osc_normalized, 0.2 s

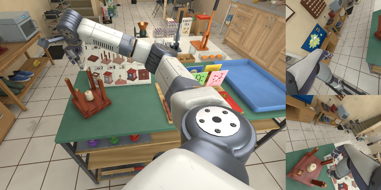R 679 -350 274, -1 -11 -99, 98 -18 1, 49, tips 15 15 124, 24 79 125, 6 78 125, -10 40 66, -21 39 59. L 594 52 274, 0 0 -100, -100 0 0, 96, tips 15 12 123, 21 -106 124, 4 -106 125, -13 -107 122, -28 -104 102. Base. Head -54 44. Camera 98 -66 620, 42 -58 -69, -81 -58 0

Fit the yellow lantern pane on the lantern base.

[-0.010, -0.158, 0.020, -0.031, -0.005, -0.027, -0.01, 0.000, 0.000, 0.000, 0.000, 0.000, 0.000, 0.000, 0.000, 0.000, 0.000, 0.000, 0.000, 0.000, 0.000, 0.000, 0.000, 0.000, 0.000, 0.000, 0.000, 0.000, -1.00, 0.000, 0.000, 0.000, 0.000, 0.000, 0.000, 0.000, 0.000, 0.000, 0.000, 0.000, 0.000, 0.000, 0.000, 0.000, 0.000, 0.000, 0.000, 0.000, 0.000]
